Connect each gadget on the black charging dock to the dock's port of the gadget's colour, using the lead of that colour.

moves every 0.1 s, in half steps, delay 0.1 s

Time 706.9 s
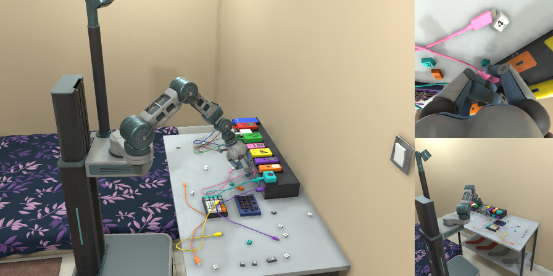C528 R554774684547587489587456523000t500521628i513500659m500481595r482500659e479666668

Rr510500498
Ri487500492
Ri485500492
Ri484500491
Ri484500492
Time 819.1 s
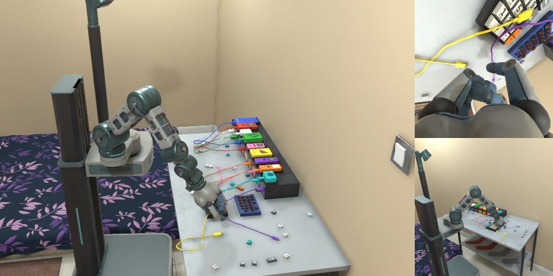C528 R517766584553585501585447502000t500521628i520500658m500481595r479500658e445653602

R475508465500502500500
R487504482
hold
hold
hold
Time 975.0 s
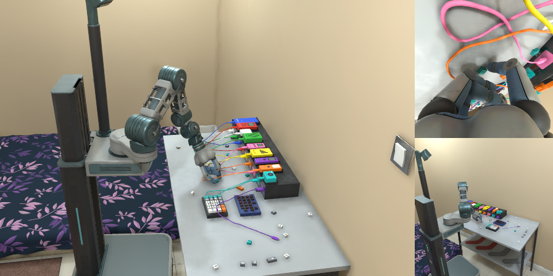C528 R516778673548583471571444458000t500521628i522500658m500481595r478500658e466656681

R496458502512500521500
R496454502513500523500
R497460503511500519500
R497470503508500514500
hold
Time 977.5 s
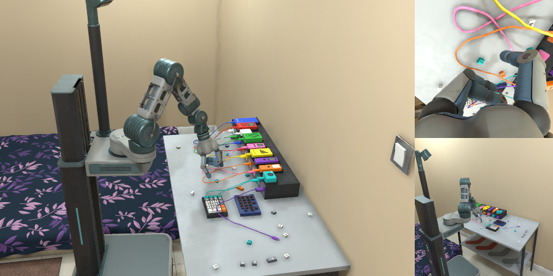C528 R515766674532593481580462453000t500521628i557500658m500481595r442500658e464645666

Ri490500503r510500503
Ri489500502r511500502
Ri486500500r514500500
Ri485500499r515500499
Ri485500498r515500498
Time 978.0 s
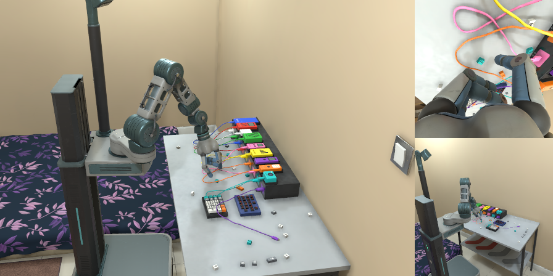C528 R515766674532593481580462453000t500521628i540500660m500481595r460500660e464645666

Ri485500498r515500498
Ri489500498
hold
Rr503500499
hold
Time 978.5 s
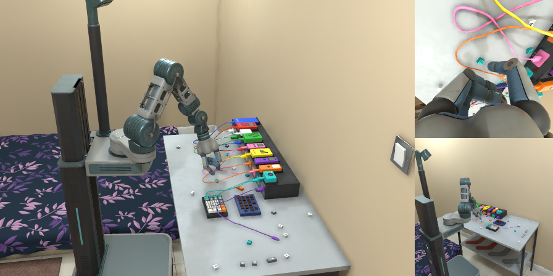C528 R515766674532593481580462453000t500521628i523500658m500481595r477500658e464645666

R497500497
R483500481499496498500
R464500464498492496500
R448500447498490495500e452496467
R437502438497490493500e434498460
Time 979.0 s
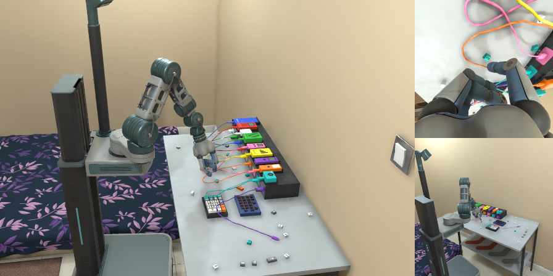C528 R508767667535592481581460457000t500521628i523500658m500481595r478500658e458643662

R430502433496490491500e425500461
R433502434496488491500e427498465
R434502437497488493500e431498468
R437502438497490493500e438496473
R449502451498492495500e449498479
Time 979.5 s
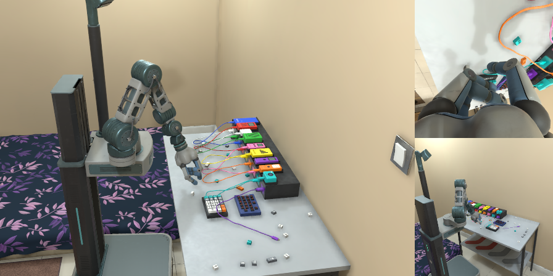C528 R491767650544588482582452467000t500521628i523500658m500481595r478500658e440643653

R465502465498494496500e465500485
R483502481
hold
R502500499500500500500
hold
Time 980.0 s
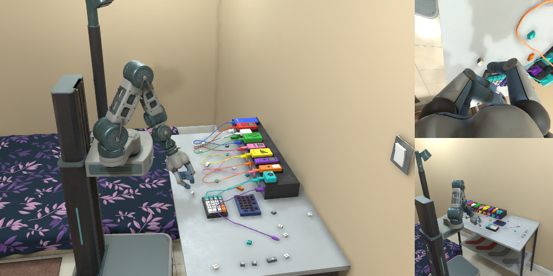C528 R486767645547587483581450470000t500521628i523500658m500481595r478500658e435643651

hold
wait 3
R507516497500496500500
R515530493500492500500e526524504
R515532493500492500500e523528503
R508526494499494498500
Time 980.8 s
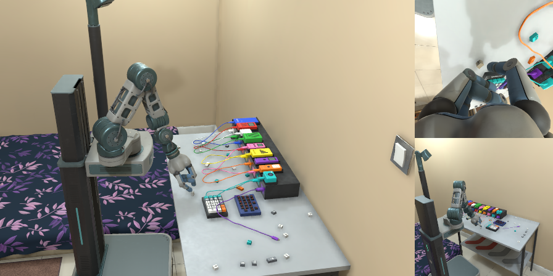C528 R488772644547587485583450473000t500521628i523500658m500481595r478500658e439647652

R504522498
R502520499
R500518500
R500516500
R500510500
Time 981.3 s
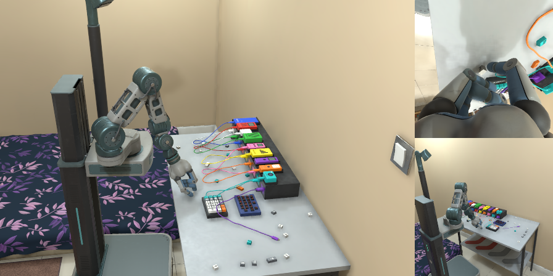C528 R489777644548587485583450475000t500521628i523500658m500481595r478500658e444651654

hold
hold
hold
Ri492500501r508500501
hold
Ri491500500r508500500
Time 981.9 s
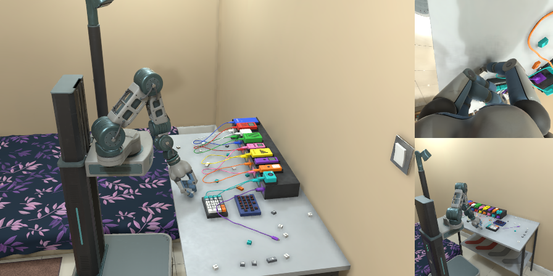C528 R489778644548586485583450475000t500521628i518500659m500481595r482500658e444651654

Ri494500499r506500499
Ri490500497r510500498
Ri486500495r513500496
Ri484500493r514500495
Ri481500491r518500492
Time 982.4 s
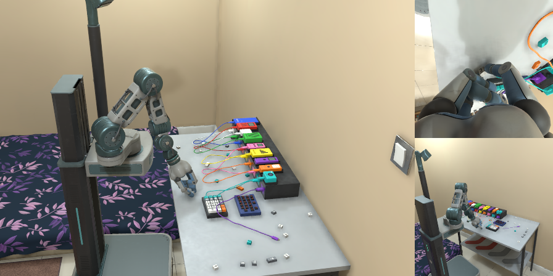C528 R489778644548586485583450475000t500521628i515500660m500481595r484500660e444651654

Ri481500490r519500490
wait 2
R500492500
R501484502501502502500
R503484507505512511500
R504490514508524523500
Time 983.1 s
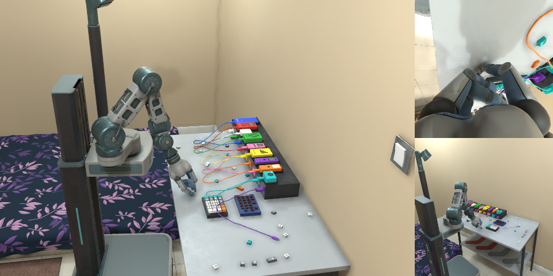C528 R489776644547587485583451473000t500521628i515500660m500481595r485500660e443649652

R506492519514534531500
R506494524518538536500
R506494524521540537500
R505496522525540535500
R505498520528540533500
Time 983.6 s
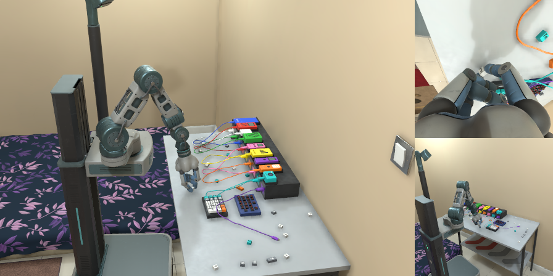C528 R489774650515598489579482441000t500521628i515500660m500481595r485500660e448647645

R505498520529542531500
R504500518530542528500
R501502517534540526500
R500504515537540523500
R500506515538542520500e522536446
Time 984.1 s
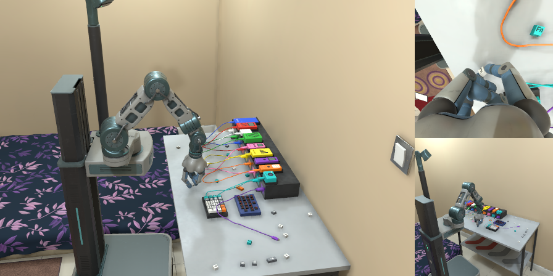C528 R489774656489598517552520417000t500521628i515500660m500481595r485500660e457652634

R498508516541542517500
R496508515541542512500
R498508516542542510500
R497508517541540508500
R495510513537536505500
